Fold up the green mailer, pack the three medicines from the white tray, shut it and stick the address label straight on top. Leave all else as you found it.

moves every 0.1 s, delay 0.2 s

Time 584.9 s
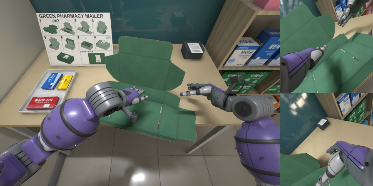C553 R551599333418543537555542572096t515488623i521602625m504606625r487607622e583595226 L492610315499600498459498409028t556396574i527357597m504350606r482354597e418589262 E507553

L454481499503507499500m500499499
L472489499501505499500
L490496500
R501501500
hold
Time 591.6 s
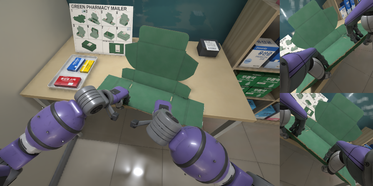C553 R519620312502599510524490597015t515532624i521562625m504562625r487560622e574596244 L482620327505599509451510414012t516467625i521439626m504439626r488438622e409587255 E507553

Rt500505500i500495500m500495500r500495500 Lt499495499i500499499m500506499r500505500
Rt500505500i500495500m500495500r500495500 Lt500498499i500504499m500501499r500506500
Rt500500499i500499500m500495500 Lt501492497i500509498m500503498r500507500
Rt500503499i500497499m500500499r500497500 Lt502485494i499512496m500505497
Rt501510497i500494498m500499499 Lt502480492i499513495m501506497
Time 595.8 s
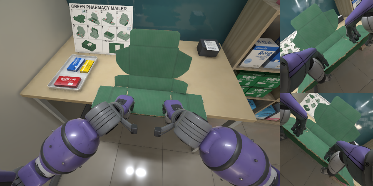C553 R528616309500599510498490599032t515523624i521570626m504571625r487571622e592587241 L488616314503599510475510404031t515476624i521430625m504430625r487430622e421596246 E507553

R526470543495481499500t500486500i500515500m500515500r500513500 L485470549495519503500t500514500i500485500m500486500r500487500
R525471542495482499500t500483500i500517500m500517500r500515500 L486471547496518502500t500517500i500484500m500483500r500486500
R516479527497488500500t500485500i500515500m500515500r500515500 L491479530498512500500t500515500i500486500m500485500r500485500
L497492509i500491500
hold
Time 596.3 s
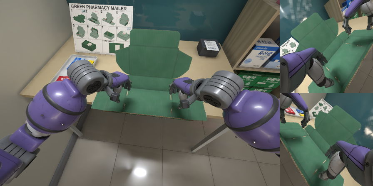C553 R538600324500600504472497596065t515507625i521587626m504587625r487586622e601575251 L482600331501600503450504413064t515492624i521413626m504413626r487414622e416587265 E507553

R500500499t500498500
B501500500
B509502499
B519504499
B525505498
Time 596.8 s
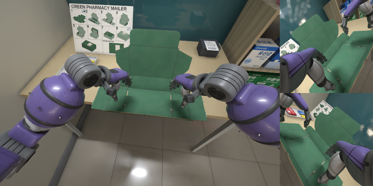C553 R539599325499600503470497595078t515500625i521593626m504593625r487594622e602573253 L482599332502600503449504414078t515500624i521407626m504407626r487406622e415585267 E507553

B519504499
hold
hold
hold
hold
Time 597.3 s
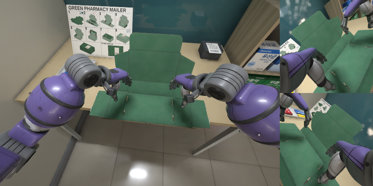C553 R539600325499600503470497595078t515500625i521593626m504593625r487594622e602573253 L482600331502600503449504414078t515500624i521407626m504407626r487406622e416585267 E507553

hold
hold
hold
R509499503498510510500t500498500i500502500m500502500r500503500 L509502500500513501500t500496500i500501500m500502500r500502500
R518499507496519519500 L518506502501526502500t500495500i500504500m500505500r500504500
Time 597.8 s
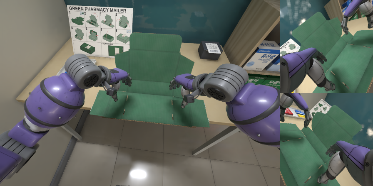C553 R539599325499600503470497595078t515500625i521593626m504593625r487594622e602573253 L482599332502600503449504414078t515500624i521407626m504407626r487406622e415585267 E507553

R523500508496524524500m500502500 L523507503501532502500r500504500
R523500507496525525500t500499500 L523507503501533502500i500504500r500503500
R522500507496525525500 L523506502501533502500t500494500i500501500
R521500507496524523500 L522507502501532502500t500499500i500501500
R521501507496524523500 L522507503501532501500t500501500
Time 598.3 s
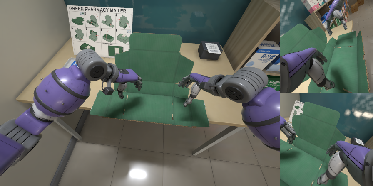C553 R546599328469595502502498600083t515498625i521595626m504596625r487596622e605574245 L490602332500600504419502442069t515495624i521411626m504411626r487411622e417582274 E507553

R521501506496524524500 L521510503501530501500
R521501506495524524500 L514524506501520501500
R520501505495524524500 L506541509
R519502505496524524500 L501550511
R519502507495523524500t500499500i500502500m500502500r500502500 L500549510
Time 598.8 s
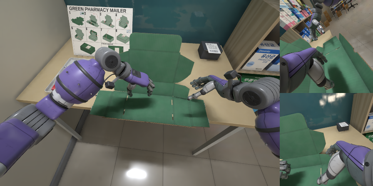C553 R556598332433572518544519588083t515497625i521595626m504596625r487596622e604578234 L500611335500600505400500490067t515494624i521412626m504412626r487411622e425578283 E507553

R519505514491519524500 L501538506
R518509523487513525500 L500524502
R517514533484507527500 L500516501
R516516538483502527500 L499515501
R515516538483500526500 L498516500
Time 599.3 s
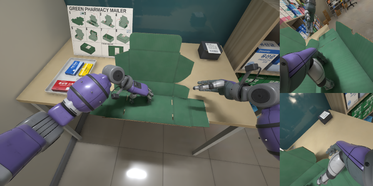C553 R565600341416543534554555564086t515496625i521597626m504598625r487598622e599584233 L501629338500600506400501490067t515494624i521413626m504412626r487411622e429583281 E507553

R514515536483500524500i500501500
R501512528487500519500t500502500i500499500m500499500r500499500 Lt500498501i499497500
R482507517494500512500t500507501i500496501m500498500r500496500 Lt500497501
R469504509498501507500t500503500i500496500m500496500 Li499496500
R465502507499501506500t500505500i500498500m500498500
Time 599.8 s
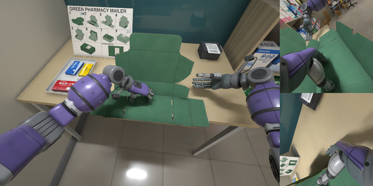C552 R568605357404512526523586545084t515498625i521597626m504597625r487598622e592579258 L502629339501600506400501490068t515496624i522414625m504412626r487411622e430583281 E507553

R465502507497501505500t500499499i500501499m500498500 L497516500t500497501i499495500
R465502508495501503500t500501500i500501500 Lt500496501
R466502509494501501500t500498500i500499500 Lt500496500i498495500
R466502510494500501500t500498500i500499500 Li498494500m501501500
R474502508495500501500
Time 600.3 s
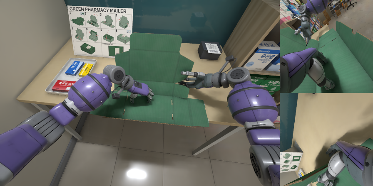C552 R552606360404505527516590541078t515502625i521595626m504594625r487594622e585583261 L502629339500600506400501490068t515496625i522414625m504411626r487411622e430583281 E507553

R487501505 Lt500496500i498494500
Lt500495501
Li498493500
hold
hold
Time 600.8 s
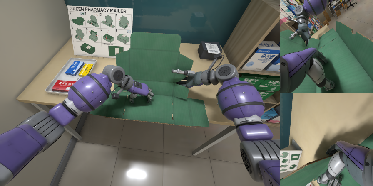C552 R542606362404506527515592536079t515500625i521594626m504594625r487595622e580583265 L501629339501600506400501491068t515496624i521413625m504412625r487411622e430583281 E507553

Lt499495500m499500499
R500501504 Lt499496500i500497500m499501500
Lt500493500i501502500m499502500
R500501503 Lt500489500i501506500m500503500
Lt500491500i500505500m500501500
Rr501499500 Lt499492500
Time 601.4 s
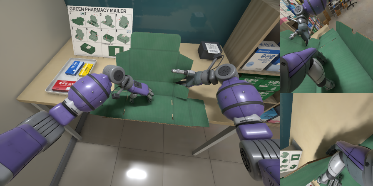C552 R542606362404506527515592536079t515500625i521594626m504594625r487594622e580583265 L501629339500600506400501490069t516496624i521410625m504413625r487411622e430583281 E507553

R501501502498500501500t500502500i500498500m500497500r500497500 Lt499494500i500504500m500499500
R501501502493501502500t500505500m500499500 Lt499495500
R501500502487502504500t501513501i500494501m500496500 Lt499496501i500503501
R502500503484502505500t501521500i500489501m500494500r500497500 Lm500498501
R502502504483501505500t501518499i500490500 Lt499496501i500502501
R502503505483500505500t501514498i500490499m500493499 Lm500499500
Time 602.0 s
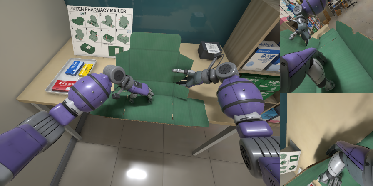C552 R542606362404505527513595527071t515506625i521591626m504592625r488593622e580582267 L502629339500600506401501490069t516496624i521411625m504414625r487411622e430583281 E507553

R502504506483500504500i500492498m500491499r499497500 Lt499497500
R502505506483501504500t501505499i500493499m500490500r498498500
R502506505483501505500t501502499m500493500
R502506505483501505500t501501500m500495500
R501506504484501504500t501500500
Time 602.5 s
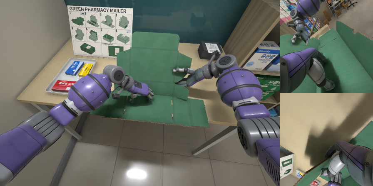C552 R543607365404505527505600499039t515523624i521575625m504579625r489594621e577573277 L502629339501600506401501490070t516497624i521411625m504413625r487411622e430583281 E507553

R500504502489501502500t501499500
hold
Rt502499500i500501500
hold
Rt502499501
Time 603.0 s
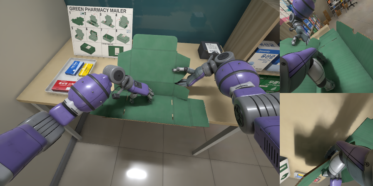C552 R544609366404505528500598480037t513521624i521573625m504574625r491593621e573563286 L502629339501600506401501490070t516497624i521411625m504413625r487411622e430583281 E507553

R500501500498500501500
hold
hold
Rt503500500
hold
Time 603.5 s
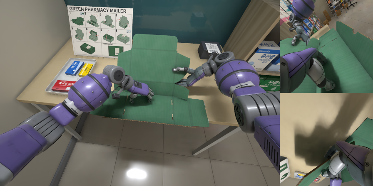C552 R544609366404505527499598480039t513520624i521574625m504574625r491593621e573563287 L502629339501600506401501490070t516497624i521411625m504413625r487411622e430583281 E507553

Ri500501500
R499501500500500500500t502499500m500501500r498499501
R499499499507500497500t502495501i500505501m500505501
R498497497514499495500t502497500i500503500m500504500r498491500
R498496496519499495500t502491500i500508500m500509500r498492500
R498496497520499495500t502486500i500512500m500513500r498499500
R497497499520499494500t501481499i500514500m500514500r498506500
R498499500518499495500t501484499r498507500
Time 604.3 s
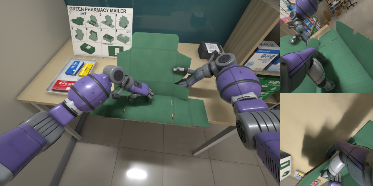C552 R543608365404506527505600498049t514515624i521579625m504579625r489588621e577573278 L502629339501600506401501490070t516497624i521411625m504413625r487411622e430583281 E507553

R499501501511500497500t500494500r498506500e505508488
Rt500502500r500501500
hold
Rt500503500
hold
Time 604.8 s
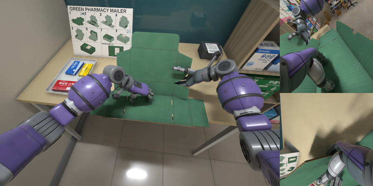C552 R542606364404506528512597522081t515497624i521593625m504593625r487596622e580579270 L502629339501600506401501490070t516497624i521411625m504413625r487411622e430583281 E507553

Rt500502500i500499500m500499500r500499500
R499499498499498501500t500504500i500498500r500496500
R498497493497496501500t500511501i500494501m500497500r500496500
R498496490498494500500t500516500i500491500m500495500
R498496490501491500500t500515500i500491500m500494500r500497500
R498497492503490500500t500506500m500495500r500498500
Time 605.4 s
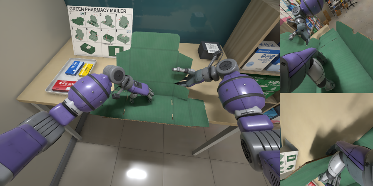C552 R542606362403505524511597521068t515507625i521589626m504591625r488592621e580579270 L502629339501600506401501490070t516497624i521411625m504413625r487411622e430583281 E507553

R498498495501491500500t500502500i500496500m500494500
R498500499496492500500i500497500m500494500r499499500
R499502504492492500500
R499502505492494500500i500498500m500497500
R500502503495497500500m500498500r499499500
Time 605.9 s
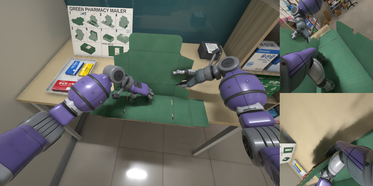C552 R541604358401505511507597523049t515518625i521580625m504582625r489593621e581577271 L502629339501600506401501490070t516497624i521411625m504413625r487411622e430583281 E507553

hold
Ri500499500m500499500
Rt500489500i500510500m500509500
hold
Rt500491500
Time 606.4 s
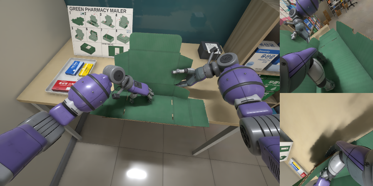C552 R541604359400505505506598517047t515517625i521579626m504579625r489593621e579573277 L502629339501600506401501490070t516497624i521411625m504413625r487411622e430583281 E507553

Rm500503500
Rt500498500
hold
R500501501
hold
R501502502503504499500
R502502504509511498500t500499500r498498500
R503503508509514499500t500495500i500505500m500505500r498501500
